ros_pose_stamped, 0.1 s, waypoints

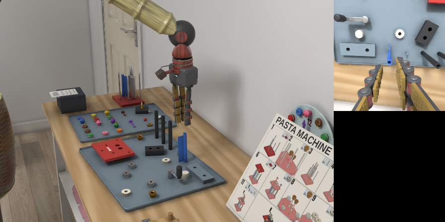R 634 -466 168, 3 0 -100, 5 100 0, 24. Base. Camera -209 -1566 745, 54 76 -37, 81 -58 -1
pose: {position: {x: 0.6343, y: -0.4665, z: 0.1682}, orientation: {x: 0.027, y: 1.000, z: -0.002, w: 0.016}}
gripper: {position: 0.0242}
base: {forward: 0.0000, left: 0.0000, turn_left: 0.000}

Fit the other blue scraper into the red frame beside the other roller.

pose: {position: {x: 0.6343, y: -0.4665, z: 0.1542}, orientation: {x: 0.024, y: 1.000, z: -0.007, w: 0.016}}
base: {forward: 0.0005, left: 0.0000, turn_left: 0.000}
